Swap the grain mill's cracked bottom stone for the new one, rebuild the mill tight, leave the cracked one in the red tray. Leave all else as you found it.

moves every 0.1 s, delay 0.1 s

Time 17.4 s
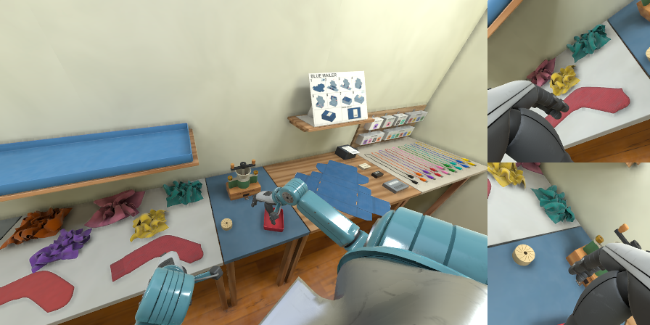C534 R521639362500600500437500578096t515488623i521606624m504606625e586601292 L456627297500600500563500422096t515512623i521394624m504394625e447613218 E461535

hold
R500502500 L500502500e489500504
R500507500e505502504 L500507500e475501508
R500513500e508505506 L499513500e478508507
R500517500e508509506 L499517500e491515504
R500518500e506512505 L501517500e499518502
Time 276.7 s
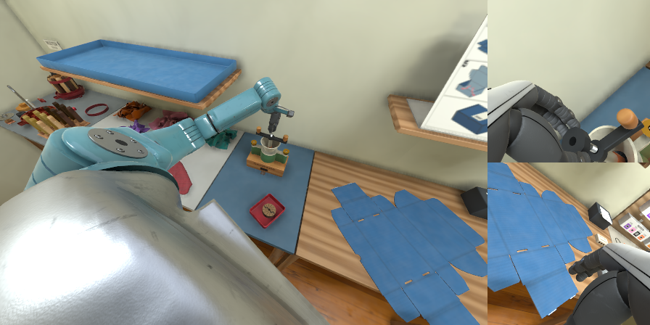C549 R633634219500600500574500568096t515488623i521606624m504606625e571591146 L533609394500600499460499408027t515475624i524433626m506433625e459578341 E547550

hold
hold
hold
L500503499
L500505499500500499500
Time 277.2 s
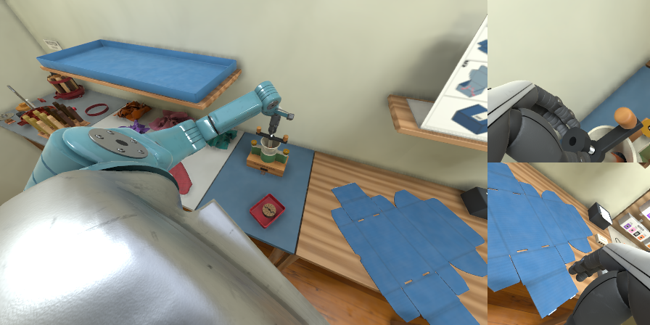C549 R633634219500600500574500568096t515488623i521606624m504606625e571591146 L533611394500600500460500408027t515475624i524433626m506433625e459578341 E547550

L500506499
L500504500
L500505500
L500505500
L500504500
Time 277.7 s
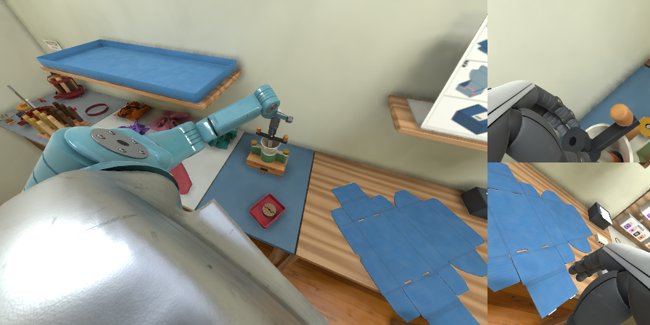C549 R633634219500600500574500568096t515488623i521606624m504606625e571591146 L533613394501600500460500408027t515475624i524433626m506433625e458579340 E547550

hold
hold
hold
L500503500
L500505500t500490498i499505499m500505499
L500505500t500497500i500502500m500502500
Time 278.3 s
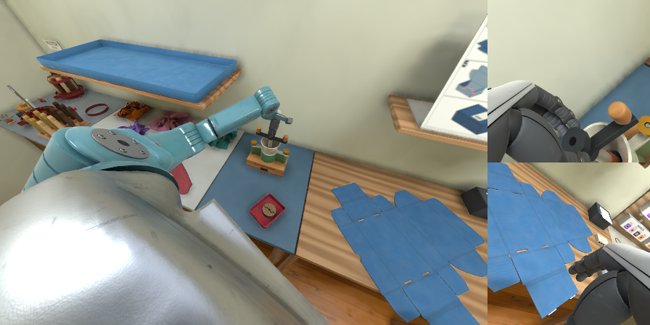C549 R633634219500600500574500568096t515488623i521606624m504606625e571591146 L533615394501600500460500408027t515475624i524433626m506432625e458580340 E547550

Lt500501500i500499500m500499500
Lt500501500i500499500
L499501502t500501500i500498500m500498500
L495503515t500502500i500498500m500498500e500494504
L493504529500500501500t500505500i500493500m500494500
L502503538t499507499i500490499m500491499
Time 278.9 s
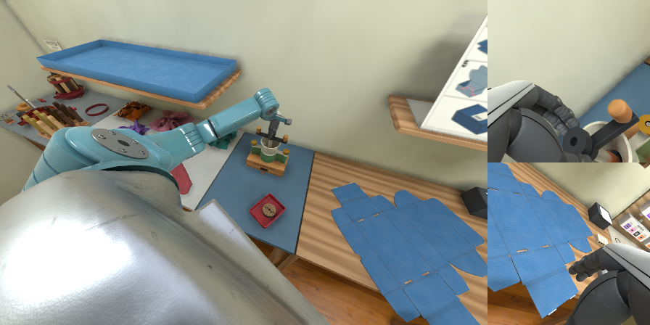C549 R633634220500600500574500568096t515488623i521606624m504606625e571591146 L532616398501600500460500408039t515484625i524430626m506430626e459578341 E547550

L519502536t500503499m500492500
L533500515t503500499
L535499489t505498500i500498500
L512499468t506499501
L483500462t505503501
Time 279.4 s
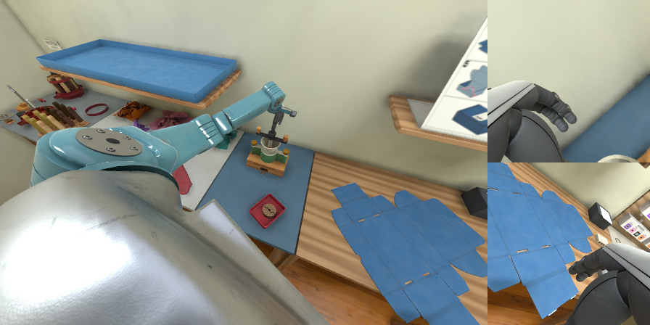C549 R632634219500600500574500568096t515488623i521606624m504606625e571591146 L543617404500600500460500408049t514485624i524421625m506421626e470576341 E547550

L467501485
L470502513t498505500
L490501533t494501500
L512500536t493494500
L531499516t497487500
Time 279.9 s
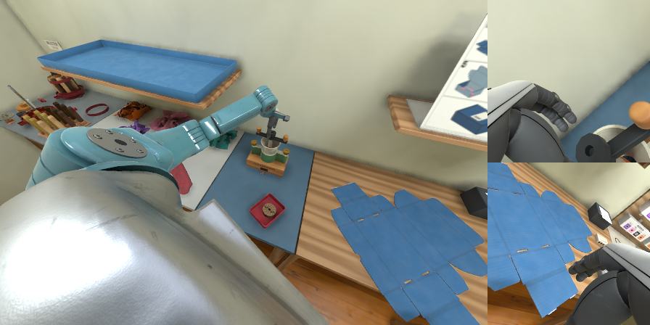C549 R633633220500600500574500568096t515488623i521606624m504606625e571591146 L533617406500600500461499408062t513498624i524420625m506421626e467576342 E547550

L536499490t503488500
L513500468t506493500e494509495
L484500462t506499501
L467501485t502503501
L469502513t497507501
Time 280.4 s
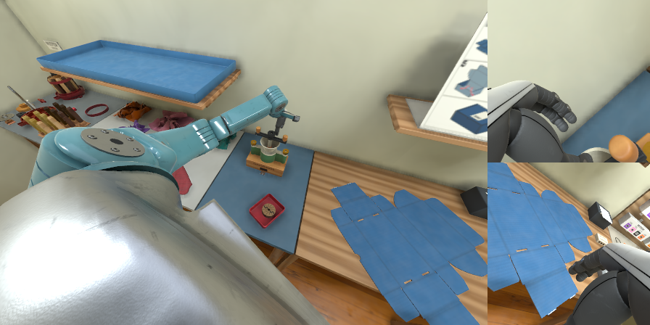C549 R633634220500600500574500568096t515488623i521606624m504606625e570591146 L538617397501600500460500408043t521479624i524420625m506421626e462579341 E547550

L488502533t491505500
L509501538t489495500
L528497519t492484500
L535494491t502484500
L513497468t505490500
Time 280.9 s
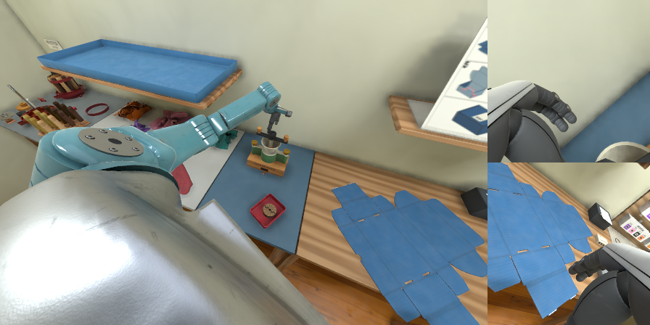C549 R633634219500600500574500568096t515488623i521606624m504606625e571591145 L540616407500600499460499408050t508486624i524420625m506421626e472575341 E547550

L485501462t506498500
L468504486500499500500t503504501
L468505515t497511501
L486504534t490510501
L506504539t485500500
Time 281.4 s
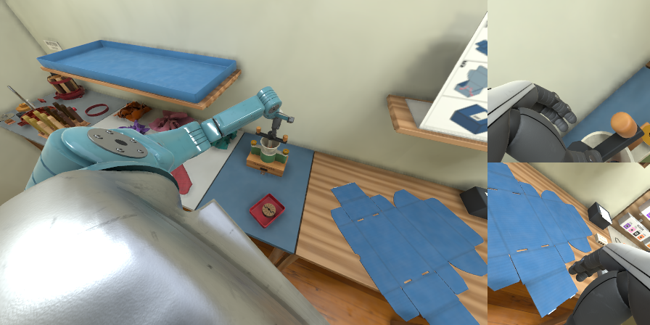C549 R633634220500600500574500568096t515488623i521606624m504606625e571591147 L534616401501600499461500408059t529495624i524420625m506421626e463578342 E547550

L524500522t484485500
L528497503t484471501
L507500485t483466499e492506498
L480503470t487476497e464512496
L466503485e462507498
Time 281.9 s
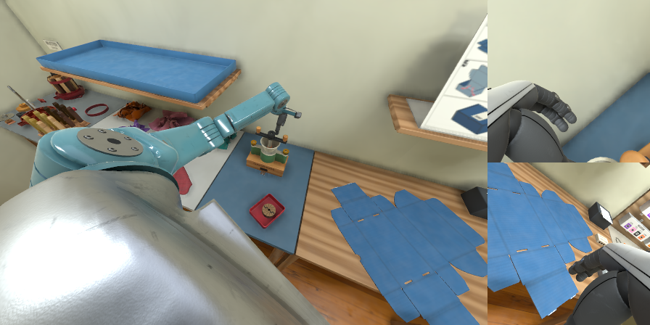C549 R632634219500600500574500568096t515488623i521606624m504606625e570591145 L541616400501600500461500408042t516477623i524420625m506421626e465578340 E547550

L467503513t489504500
L483504536t483511501
L498503541500498503500t478514502
L506496521500492502500t474514501
L516487491501486500500t491511501
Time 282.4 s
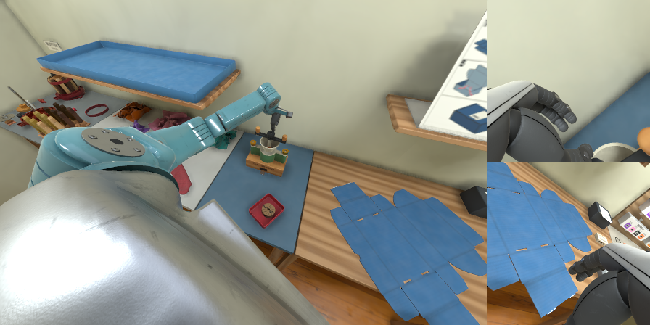C549 R633634219500600500574500568096t515488623i521606624m504606625e571591146 L536617408500600499463499407042t510478623i524420625m506421626e470575342 E547550

L502489469501482500500t505505501
L484498461500481500500t510504502
L479508472500480500500t509502501
L488513487500481500500
L498510495500487501500
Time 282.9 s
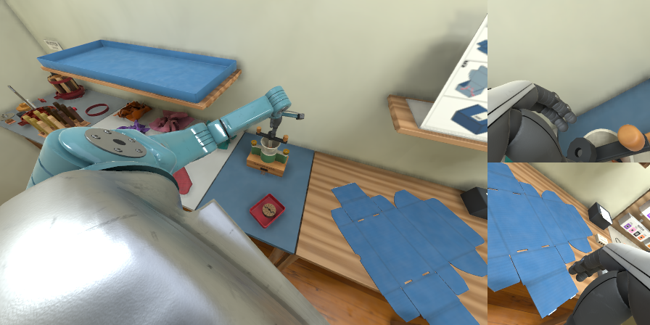C549 R633633220500600500574500568096t515488623i521606624m504606625e571591146 L534615395501600500496500400050t514486624i524420625m506421626e468581338 E547550

L501504498
hold
hold
hold
L500500500499523500500e478495505
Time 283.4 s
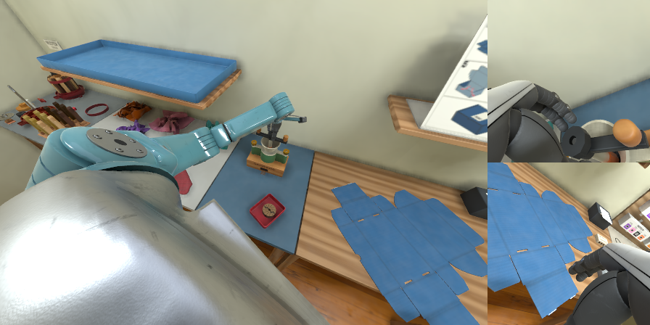C549 R633634219500600500574500568096t515488623i521606624m504606625e571591146 L533617394500600500503500400050t515486624i524420625m506421626e469582338 E547550

L499500503499542500500
L494500515500535499500
L494500528500517499500
L505500536
L519499534
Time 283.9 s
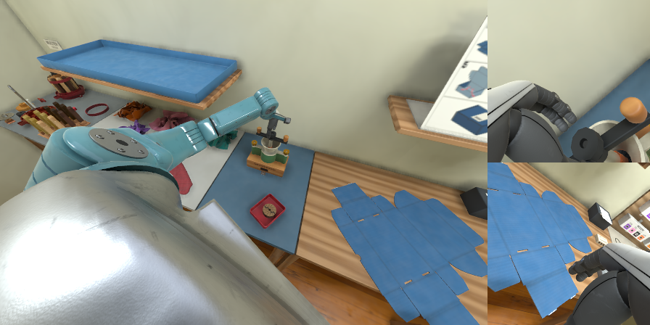C549 R633634220500600500574500568096t515488623i521606624m504606625e571591146 L532617402500600499461499408055t515490624i524420625m506421626e462577342 E547550

L531497513t502493500
L533495488t504494500
L510498468t504497500
L483502464t502501501
L468505487t499503501
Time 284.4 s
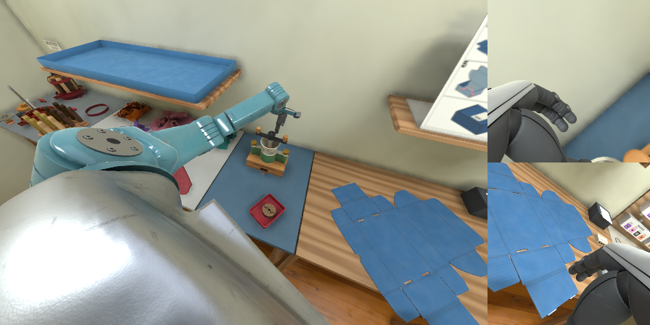C549 R632634220500600500574500568096t515488623i521606624m504606625e570591146 L541616400500600500460500408046t518481624i524420625m506421626e465578341 E547550

L470504515t495506501
L489503534t492502500
L510501537501499500500t490493499
L524492517501492499500t497487499
L523485490501484500500t503488500e523496500
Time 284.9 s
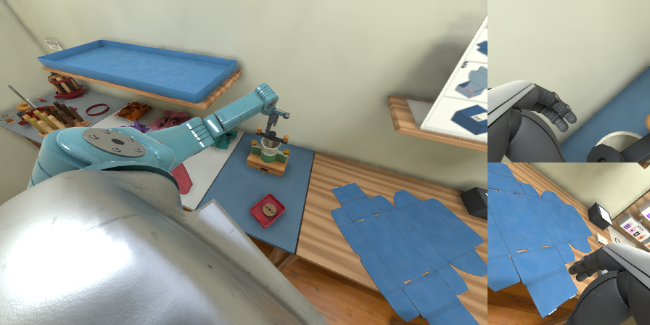C549 R633634219500600500574500568096t515488623i521606624m504606625e571591146 L536617408500600499462500407055t510491624i524420625m506421626e470575342 E547550

L502489468500481500500t504495500
L481498461500480500500t504499500
L478509473500479500500t503502500
L489513487500481501500t502503501
L499510495500488501500
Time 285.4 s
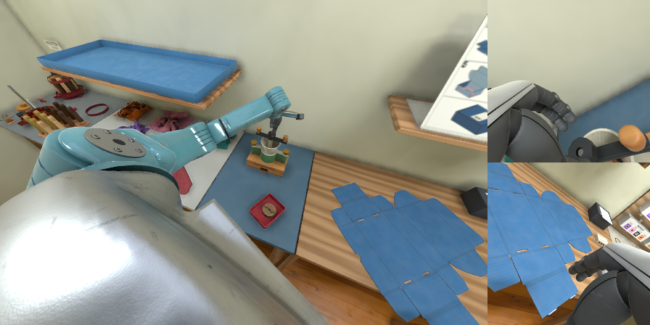C549 R633634220500600500574500568096t515488623i521606624m504606625e571591146 L534615395501600500496500400048t515484624i524420625m506421626e468581339 E547550

hold
hold
hold
hold
Lt500495500i500505501m500505500
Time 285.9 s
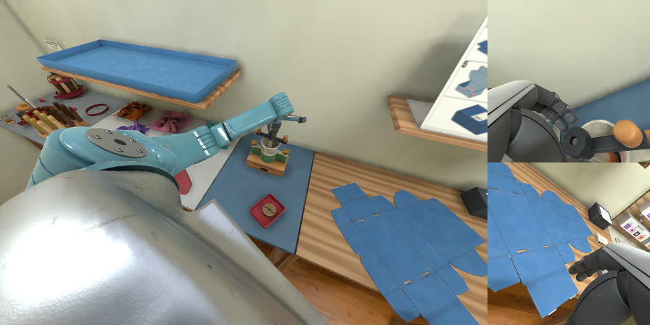C549 R633634219500600500574500568096t515488623i521606624m504606625e571591146 L533617394500600500503500400050t515486625i524420625m506421626e468581338 E547550

hold
Lt500495500i500505500m500506500
Lt500495500i500506500m500506500
Lt500495500i500507500m500506500
Lt500495500i500506500m500506500
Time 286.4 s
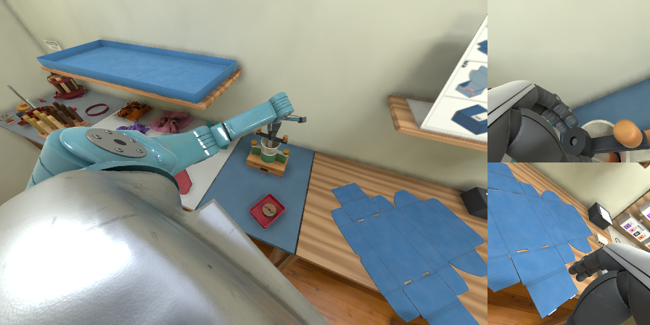C549 R633634220500600500574500568096t515488623i521606624m504606625e571591146 L533617394500600500503500400035t515479625i524428626m506429626e468581338 E547550

Lt500499500i500507500m500506500
Li500507500m500506500
Lt500492499i500504499m500503499
L500501500499502500500t501480495i499507497m500507497
L500501499499511500500t503470490i498511495m499511494
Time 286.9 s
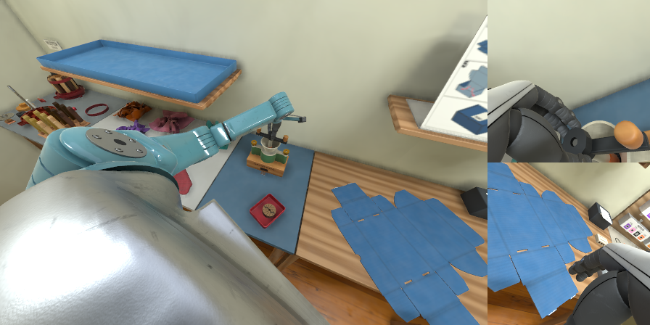C549 R633634219500600500574500568096t515488623i521606624m504606625e571591146 L533617394500600500503500400029t515478625i524434626m506434626e468581338 E547550

L500500500500521500500t503469489i498514495m499513494
L500500500500527499500i498515495m500514494
L500499500500528499500t501473491i498515496m500512495
L501499500500528500500t501471490i497516495m500513495
L501499500500528500500t500471490
